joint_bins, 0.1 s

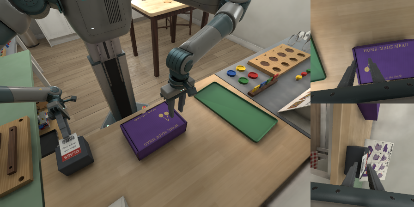R joints 25 68 -114 127 -71 -89 35, 358 -372 78, 97 -1 -25, 25 0 97, 32. L joints 82 27 -101 106 -101 78 -99, 553 88 138, 0 0 -100, 2 -100 0, 40. Torso joints 816. Base. Camera 877 -192 674, -58 32 -75, 53 85 -5

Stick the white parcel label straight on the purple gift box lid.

128 128 128 128 128 128 128 0 128 128 128 128 128 128 128 80 128 128 128 128
